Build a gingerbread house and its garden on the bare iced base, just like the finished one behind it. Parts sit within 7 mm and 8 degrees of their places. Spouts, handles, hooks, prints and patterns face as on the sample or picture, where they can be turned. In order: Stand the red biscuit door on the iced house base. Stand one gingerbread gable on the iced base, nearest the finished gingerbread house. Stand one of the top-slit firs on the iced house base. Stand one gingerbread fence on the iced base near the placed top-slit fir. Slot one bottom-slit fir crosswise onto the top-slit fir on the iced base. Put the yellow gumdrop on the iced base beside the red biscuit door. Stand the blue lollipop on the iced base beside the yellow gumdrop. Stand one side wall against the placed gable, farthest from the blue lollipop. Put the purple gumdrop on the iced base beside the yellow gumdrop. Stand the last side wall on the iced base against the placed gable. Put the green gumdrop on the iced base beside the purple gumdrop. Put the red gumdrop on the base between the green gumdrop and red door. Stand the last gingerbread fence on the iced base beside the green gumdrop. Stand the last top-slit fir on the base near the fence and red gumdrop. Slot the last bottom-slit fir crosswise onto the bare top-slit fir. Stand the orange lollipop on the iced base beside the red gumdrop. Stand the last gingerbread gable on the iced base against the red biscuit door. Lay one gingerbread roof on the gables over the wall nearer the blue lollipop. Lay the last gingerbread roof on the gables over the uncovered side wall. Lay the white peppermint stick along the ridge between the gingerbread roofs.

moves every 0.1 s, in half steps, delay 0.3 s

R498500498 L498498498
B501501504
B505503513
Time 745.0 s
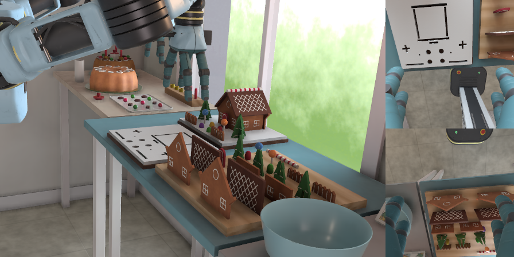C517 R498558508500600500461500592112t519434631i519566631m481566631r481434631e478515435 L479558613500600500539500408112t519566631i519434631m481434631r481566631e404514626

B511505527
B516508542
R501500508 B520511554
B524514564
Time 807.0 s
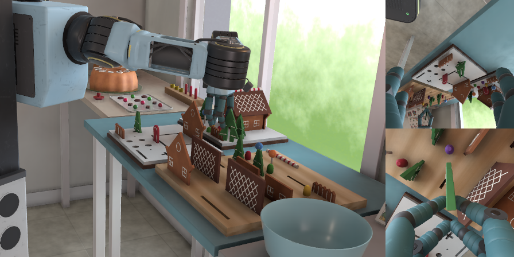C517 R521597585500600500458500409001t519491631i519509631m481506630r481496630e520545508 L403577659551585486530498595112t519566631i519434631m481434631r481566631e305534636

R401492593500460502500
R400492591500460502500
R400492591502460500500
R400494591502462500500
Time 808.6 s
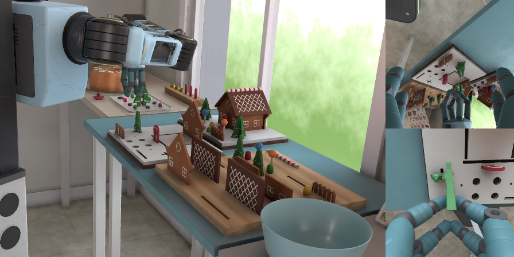C517 R454595649500600499545499411001t519491631i519509631m481506630r481496630e490549582 L403577659551585486530498595112t519566631i519434631m481434631r481566631e304535636

hold
hold
hold
R502500496
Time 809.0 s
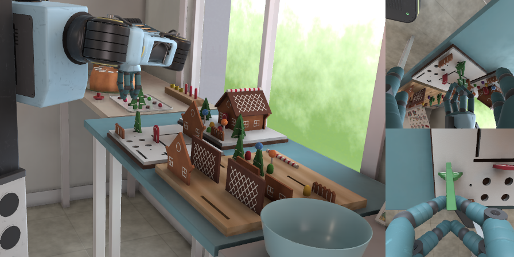C517 R452598651500600500546500411001t519491631i519509631m481506630r481496630e488550584 L403577659551585486530498595112t519566631i519434631m481434631r481566631e305535636

hold
R502500494498500498500
R502500494496498496500
R500500496496498494500
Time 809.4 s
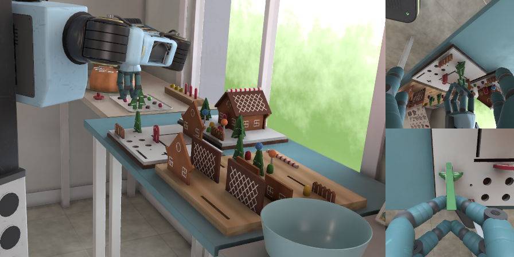C517 R452598651500600500546500411001t519491631i519509631m481506630r481496630e488550584 L403577659551585486530498595112t519566631i519434631m481434631r481566631e304535636

R500504496i500482491
R500508496
R502512496500500498500
R502512496
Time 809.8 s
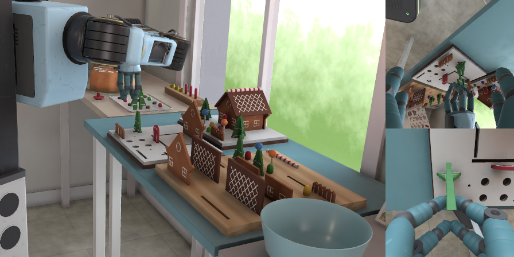C517 R452598651502600498546498411001t519491631i519509631m481506630r481496630e487550584 L403577659551585486530498595112t519566631i519434631m481434631r481566631e304535636

R500512496
R500512496
R500512498
R502512498
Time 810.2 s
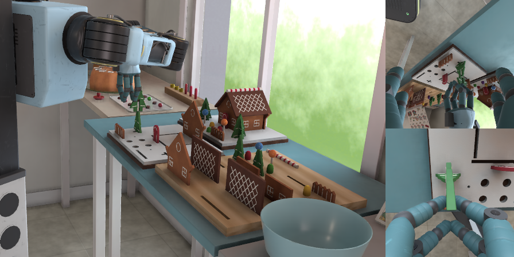C517 R452600651503600498546497412001t519491631i519509631m481506630r481496630e486550584 L403577659551585486530498595112t519566631i519434631m481434631r481566631e304535636

R502512498
R502512496
R500512496
R500514496
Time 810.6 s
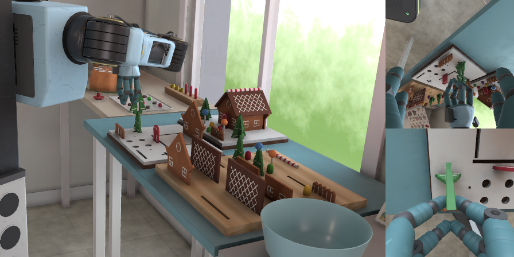C517 R452602651503600498547496412001t519491631i519509631m481506630r481496630e486551584 L403577659551585486530498595112t519566631i519434631m481434631r481566631e304535636

R500514498
R502514498
R502512498
R502512496
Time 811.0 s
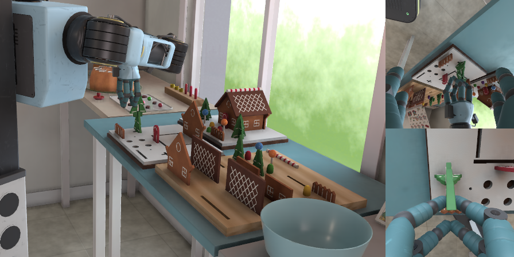C517 R452605651503600498546496412001t519491631i519509631m481506630r481496630e486552584 L403577659551585486530498595112t519566631i519434631m481434631r481566631e304535636

R500512496
R500512496
R500512498
R500512498
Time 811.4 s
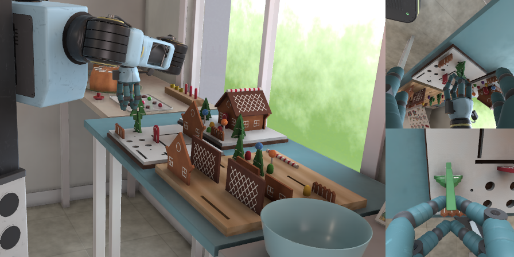C517 R452607651503600498547496412001t519491631i519509631m481506630r481496630e486553584 L403577659551585486530498595112t519566631i519434631m481434631r481566631e304535636

R500512498
R500512496
R502514496
R502514496
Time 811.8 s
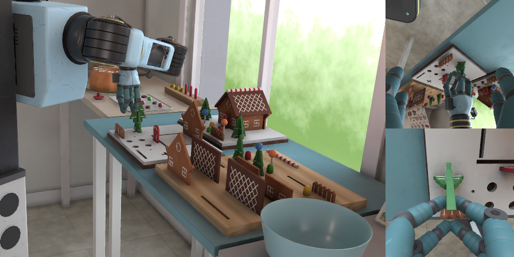C517 R452610651503600498546496412001t519491631i519509631m481506630r481496630e485554584 L403577659551585486530498595112t519566631i519434631m481434631r481566631e304535636

R502514496
R500512498
R500512498
R500512498
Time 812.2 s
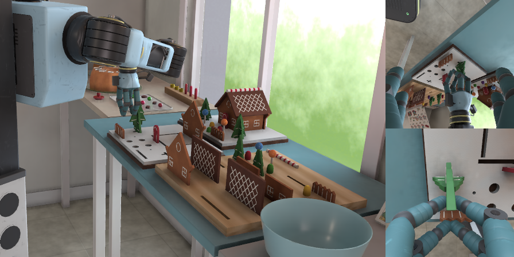C517 R452612651503600498547496412001t519491631i519509631m481506630r481496630e485555584 L403577659551585486530498595112t519566631i519434631m481434631r481566631e304535636

R502512496
R500512496
R500512496
R500512498
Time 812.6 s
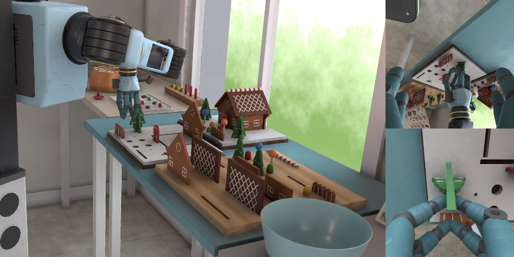C517 R452615651503600498546496412001t519491631i519509631m481506630r481496630e485556584 L403577659551585486530498595112t519566631i519434631m481434631r481566631e304535636

R500512498
R500512498
R500514496
R502514496
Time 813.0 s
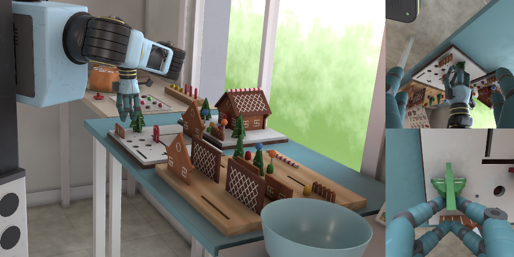C517 R452617651503600498546496412001t519491631i519509631m481506630r481496630e485557584 L403577659551585486530498595112t519566631i519434631m481434631r481566631e304535636

R502510496
hold
hold
hold
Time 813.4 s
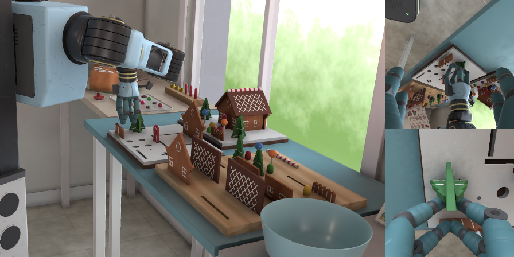C517 R452620651503600498546496412001t519491631i519509631m481506630r481496630e484558584 L403577659551585486530498595112t519566631i519434631m481434631r481566631e304535636

hold
hold
R502500496
R504500496
hold
R502498496
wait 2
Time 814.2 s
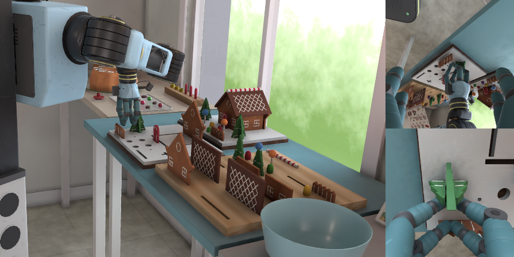C517 R452620651503600498546496412001t519491631i519509631m481506630r481496630e484559583 L403577659551585486530498595112t519566631i519434631m481434631r481566631e304535636

Rt500508497i500485493m500489494r500512494
Rt500503499i500494498m500496498r500505498
Rt500499500i500501500m500501500r500499500
Rt500497500i500503500m500503500r500497500
Rt500495500i500505500m500504500r500495500
Rt500486500i500514499m500513500r500484500
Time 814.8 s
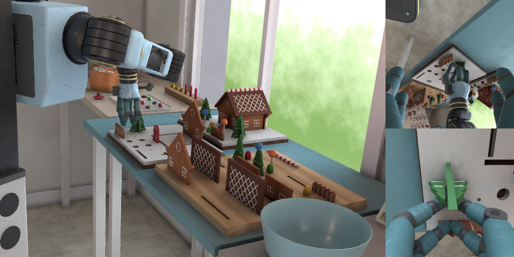C517 R452620651503600498546496412003t519490631i519509631m481507630r481495630e484559583 L403577659551585486530498595112t519566631i519434631m481434631r481566631e304535636

Rt500488500i500512499m500513500
Rt500492500r500487500
Rm500506500
Ri500501500r500497500
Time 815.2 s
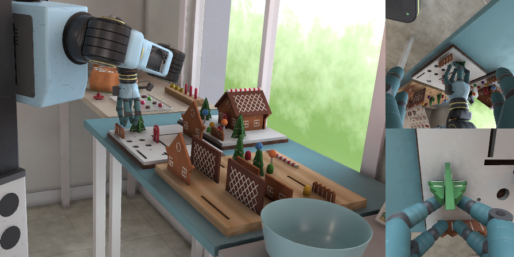C517 R452620651503600498546496412019t519482631i519517631m481514631r481487631e484559583 L403577659551585486530498595112t519566631i519434631m481434631r481566631e304535636

R502496496
R502476496
R502448496
R506412494
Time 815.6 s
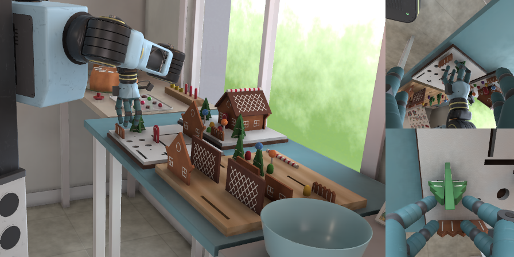C517 R452620651503600498546496412030t519477631i519523631m481522631r481477631e484559583 L403577659551585486530498595112t519566631i519434631m481434631r481566631e304535636

R515390485
R539396463500504500500
R566420437500506500500
R588456417498510500500
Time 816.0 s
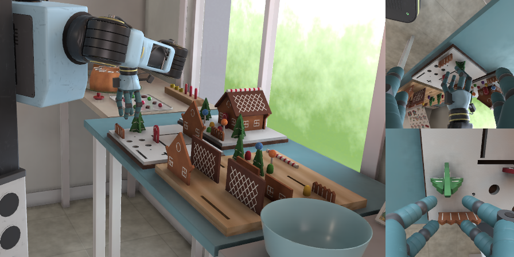C517 R453611650503600498546497411030t519477631i519523631m481523631r481477631e486556583 L403577659551585486530498595112t519566631i519434631m481434631r481566631e304535636

R600482409498512502500
R603500404498514502500
R603506402500514502500
R605508402500514500500
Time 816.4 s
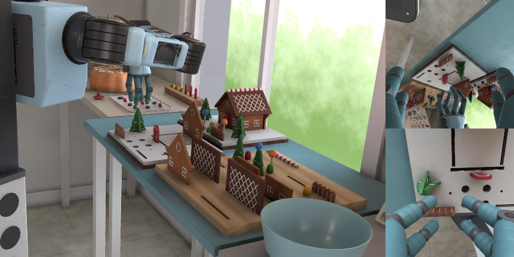C517 R463598640503600499543497410030t519477631i519523631m481523631r481477631e498550576 L403577659551585486530498595112t519566631i519434631m481434631r481566631e304535636

R605510402498512500500
R605510404498512500500
R603510402498514500500
R603510402498514500500
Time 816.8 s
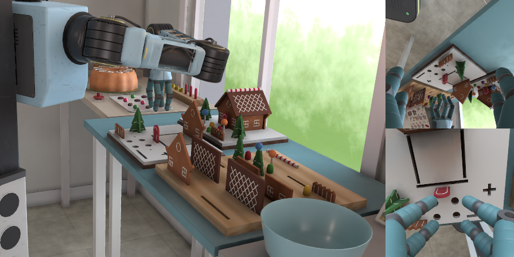C517 R481599624502600499536499407030t519477631i519523631m481523631r481477631e512552559 L403577659551585486530498595112t519566631i519434631m481434631r481566631e304535636

R603508402498514500500
R603508404500514500500
R603508404500514500500
R601508404500512500500
